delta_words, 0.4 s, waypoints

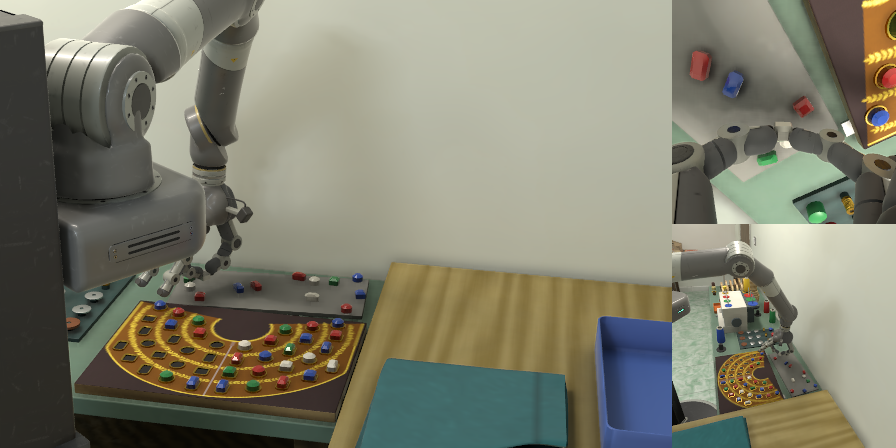R -224 846 1844, -7 100 -7, -66 -10 -74, 11, tips 0 -19 158, 30 119 162, 0 15 160, -30 117 164. Base. Camera 892, 1 37 93, 100 -2 0

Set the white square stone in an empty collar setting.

R left 16 up 12 near 98 tipnear 1 ccw 13 close 3t500501500i500499501m500498500r500504495 B500500500
